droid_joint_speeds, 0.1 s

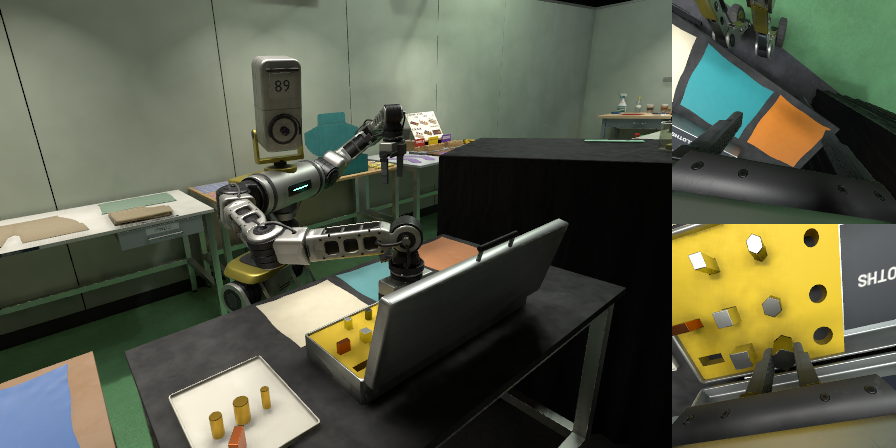R joints 82 34 -73 58 78 -98 44, 578 -283 88, 0 0 -100, 37 93 0, 27. L joints 154 67 -119 121 125 -104 52, 299 280 282, 0 0 -100, 0 100 0, 110. Torso joints 359. Base. Camera 855 -955 557, -52 80 -31, 85 53 -6

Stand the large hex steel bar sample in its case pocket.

[-0.05, 0.00, 0.00, 0.00, -0.02, 0.05, 0.00, 0.81, 0.00, 0.00, 0.00, 0.00, 0.00, 0.00, 0.00, 0.00, 0.000, 0.000, 0.000, 0.00]
